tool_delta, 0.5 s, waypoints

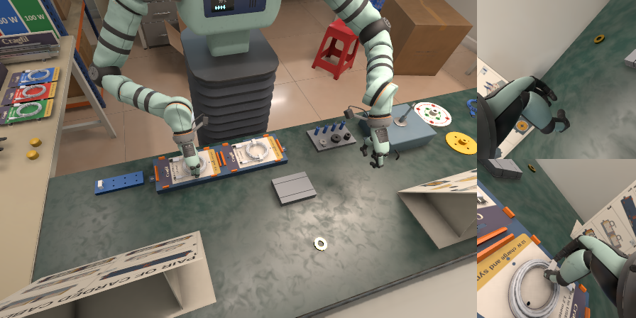R -125 683 446, -1 100 0, 29 0 -96, 9, tips 13 23 104, 13 53 105, 5 37 53. L 414 617 451, 0 100 0, -29 0 96, 12, tips 14 -22 91, 14 -57 92, 5 -37 62. Base. Camera 723, 2 81 59, 100 -2 0

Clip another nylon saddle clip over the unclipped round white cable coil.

R500500496500500500491t502519494i504482493m500500500 L500500499500500500501t500500500i500500500m500500500 B500500500
